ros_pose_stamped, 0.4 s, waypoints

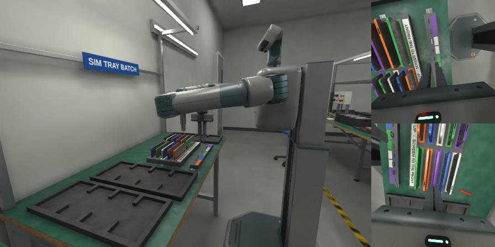R 604 -88 928, -1 0 -100, 100 1 -1, 2. L 426 44 899, 1 0 -100, -100 0 -1, 14. Base. Camera 152 997 1193, 37 -91 -19, -93 -37 -2
right_pose: {position: {x: 0.6043, y: -0.0876, z: 0.9277}, orientation: {x: -0.705, y: -0.709, z: 0.005, w: 0.004}}
right_gripper: {position: 0.0015}
left_pose: {position: {x: 0.4262, y: 0.0440, z: 0.8992}, orientation: {x: -0.709, y: 0.705, z: -0.004, w: 0.004}}
left_gripper: {position: 0.0135}
base: {forward: 0.0000, left: 0.0000, turn_left: 0.000}

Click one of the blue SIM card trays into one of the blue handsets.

right_pose: {position: {x: 0.6423, y: -0.0882, z: 0.9205}, orientation: {x: -0.705, y: -0.709, z: 0.001, w: -0.001}}
right_gripper: {position: 0.0000}
left_pose: {position: {x: 0.4214, y: -0.0659, z: 0.8729}, orientation: {x: -0.709, y: 0.706, z: -0.001, w: 0.004}}
base: {forward: 0.0003, left: -0.0006, turn_left: 0.000}
